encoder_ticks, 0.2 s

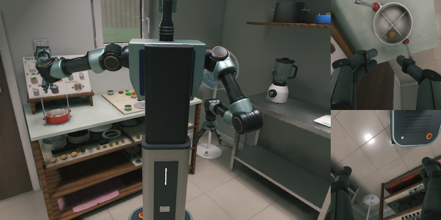R joints -50 17 139 11 -87 -77, 160 -267 794, 0 0 -100, 0 100 0, 126, tips 0 -75 146, 12 74 147, -12 74 147. L joints 18 74 67 65 -91 -20, 436 716 1026, 13 11 -99, -99 -4 -13, 35, tips 0 29 145, 12 -23 146, -12 -24 146. Torso joints 741. Base. Camera -979 70 1465, 92 -7 -38, -6 -100 3
1475,2246,3629,2174,1054,1173,126,0,-75,146,12,74,147,-12,74,147,2250,2884,2813,2785,1014,1822,35,0,29,145,12,-23,146,-12,-24,146,741,0,0,2048

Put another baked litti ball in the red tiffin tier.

1475,2249,3628,2176,1055,1174,126,0,-75,146,12,74,147,-12,74,147,2301,2822,2857,2704,961,1909,35,0,29,145,12,-23,146,-12,-25,146,741,0,0,2048
